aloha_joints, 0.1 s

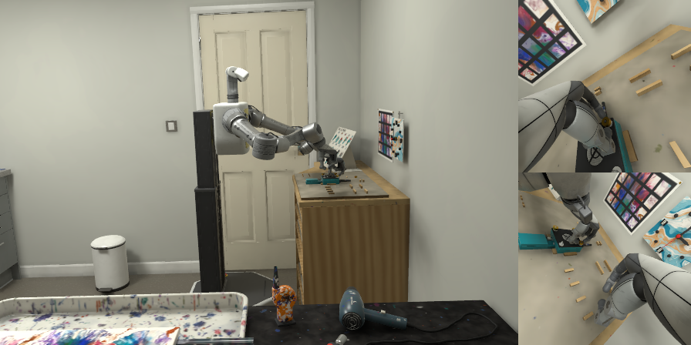R joints 34 71 -41 134 57 -61 31, 549 -247 1024, 0 0 -100, 80 59 0, 6, tips 17 35 122, 18 67 124, 7 47 80, -10 44 71. L joints 64 24 -78 105 28 -95 103, 623 -29 943, 1 0 -100, -98 -19 -1, 9, tips 17 -33 122, 18 -70 124, 7 -47 80, -11 -43 71. Torso joints 795. Base. Camera 313 -2492 1437, -5 98 -18, 100 4 -4
[1.110, 0.425, -1.366, 1.826, 0.496, -1.656, 1.790, 0.09, 0.017, -0.033, 0.122, 0.018, -0.070, 0.124, 0.007, -0.047, 0.080, -0.011, -0.043, 0.071, 0.597, 1.238, -0.713, 2.330, 0.990, -1.071, 0.549, 0.06, 0.017, 0.035, 0.122, 0.018, 0.067, 0.124, 0.007, 0.047, 0.080, -0.010, 0.044, 0.071, 0.795, 0.000, 0.000, 0.000]

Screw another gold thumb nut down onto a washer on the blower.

[1.111, 0.425, -1.368, 1.828, 0.496, -1.656, 1.790, 0.05, 0.018, -0.037, 0.122, 0.017, -0.070, 0.124, 0.007, -0.047, 0.080, -0.011, -0.043, 0.071, 0.597, 1.238, -0.713, 2.330, 0.990, -1.071, 0.549, 0.06, 0.017, 0.035, 0.122, 0.018, 0.067, 0.124, 0.007, 0.047, 0.080, -0.010, 0.044, 0.071, 0.795, 0.000, 0.000, 0.000]
